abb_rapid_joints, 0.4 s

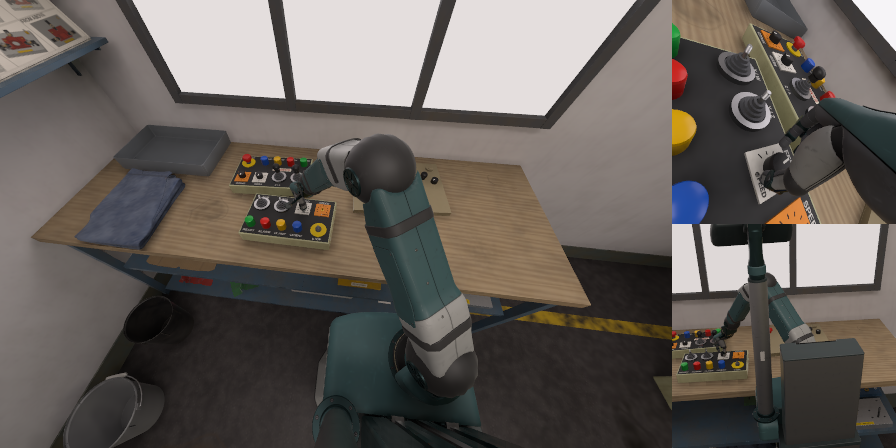R joints -35 39 100 4 0, 555 367 76, 0 0 -100, 82 58 0, 23, tips 16 21 124, 15 73 125, 7 43 74. Torso joints 607. Base. Camera 12 180 747, 57 5 -82, 9 -100 0
MoveAbsJ [-35.2,39.2,100.2,3.8,-0.1], vmax, fine, tool0;
g_MoveTo 22.7;
Set_thumb [15.8,20.7,124.4];
Set_index [14.8,73.4,124.9];
Set_middle [6.6,43.4,73.9];
Set_torso [606.9];
Set_base [0.0,0.0,0.0];

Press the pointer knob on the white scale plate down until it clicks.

MoveAbsJ [-34.7,38.3,102.1,2.6,0.0], vmax, fine, tool0;
g_MoveTo 22.8;
Set_thumb [15.0,21.0,124.1];
Set_index [14.9,72.8,125.3];
Set_middle [6.5,43.8,73.6];
